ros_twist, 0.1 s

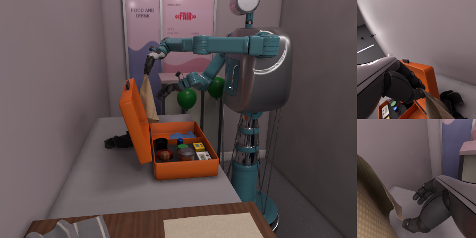R 516 -82 982, 77 17 -62, 22 -98 0, 47, tips 15 16 124, 21 78 125, 4 78 125. L 587 -13 1135, 40 20 -89, -32 -88 -35, 0, tips 15 -38 125, 22 -49 125, 5 -46 125. Base. Camera 621 1407 1340, -13 -94 -31, -99 14 0

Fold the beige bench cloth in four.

right_twist: {linear: {x: 0.065, y: 0.033, z: -0.036}, angular: {x: 0.10, y: -0.14, z: -0.08}}
right_gripper: {position: 0.048}
right_thumb: {thumb_x: 0.000, thumb_y: 0.000, thumb_z: 0.000}
right_index: {index_x: 0.000, index_y: 0.000, index_z: 0.000}
right_middle: {middle_x: 0.000, middle_y: 0.000, middle_z: 0.000}
left_twist: {linear: {x: 0.000, y: 0.000, z: 0.000}, angular: {x: 0.00, y: 0.00, z: 0.00}}
left_gripper: {position: 0.000}
left_thumb: {thumb_x: 0.000, thumb_y: 0.000, thumb_z: 0.000}
left_index: {index_x: 0.000, index_y: 0.000, index_z: 0.000}
left_middle: {middle_x: 0.000, middle_y: 0.000, middle_z: 0.000}
cmd_vel: {linear: {x: 0.000, y: 0.000}, angular: {z: 0.00}}
